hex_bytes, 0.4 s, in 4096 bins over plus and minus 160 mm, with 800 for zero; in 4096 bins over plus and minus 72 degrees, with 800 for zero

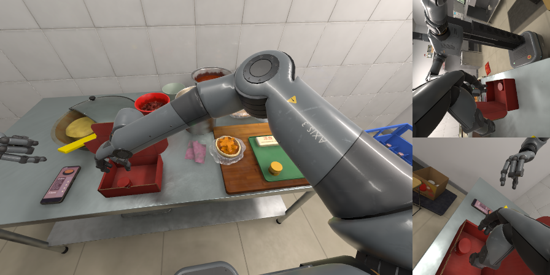R -317 475 307, -1 100 0, -100 -1 2, 54, tips 17 12 123, 27 82 125, 6 82 125, -13 41 66. L -539 381 314, 40 76 51, -79 1 61, 47, tips 16 -3 123, 27 -89 125, 6 -44 75, -13 -40 66. Base. Head -8 46. Camera 626, 0 72 69, 100 0 0

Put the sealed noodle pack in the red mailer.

7924BE7C78037F17DF39B7FF77380081388180180088980080080080080080080080080080081C800800800800800800800800800800800800800800800800800
